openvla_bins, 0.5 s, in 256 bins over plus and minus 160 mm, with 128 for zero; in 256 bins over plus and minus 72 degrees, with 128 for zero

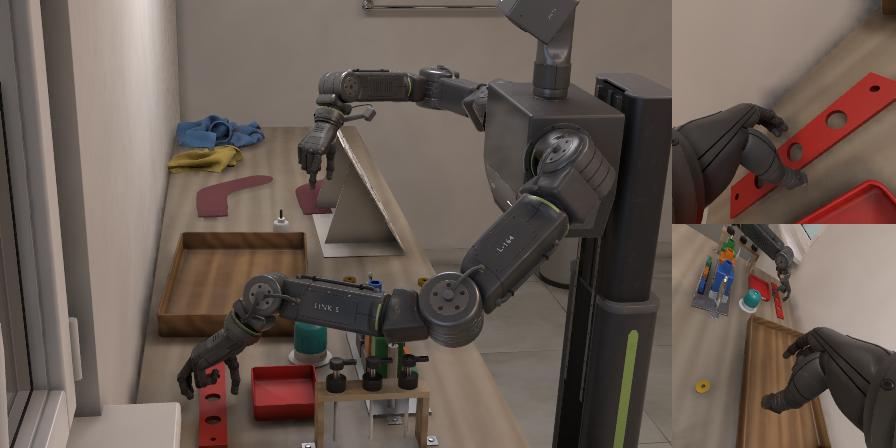R -31 -93 1981, -2 94 35, -48 30 -82, 39, tips 12 4 105, 13 74 106, 5 36 62, -8 34 56, -18 33 50. L -206 276 1578, -1 94 35, 99 -3 12, 60, tips 13 -2 105, 20 -75 105, 5 -75 105, -9 -33 56, -18 -33 50. Base. Camera 835, 2 -94 -35

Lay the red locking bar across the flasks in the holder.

128 128 128 128 128 128 125 128 128 128 128 128 128 128 128 128 128 128 128 128 128 128 128 132 130 128 128 128 140 128 124 128 128 134 128 128 134 128 128 128 128 128 128 128 128 128 128
